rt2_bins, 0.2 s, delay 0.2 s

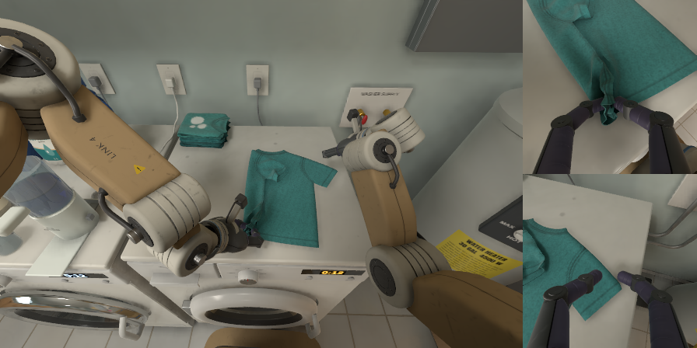R 590 -189 73, 62 18 -76, 27 -96 0, 20, tips 0 -19 146, 0 18 146. L 363 46 14, 54 -34 -77, -54 -84 -1, 6, tips 0 12 144, 0 -10 143. Base. Head 3 46. Camera 106 4 478, 69 4 -72, 5 -100 0

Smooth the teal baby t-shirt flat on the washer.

0 128 128 128 128 128 128 215 128 128 128 128 128 128 128 128 128 128 128 128 130 128 133 128 128 122 128 128 128 128 128 128
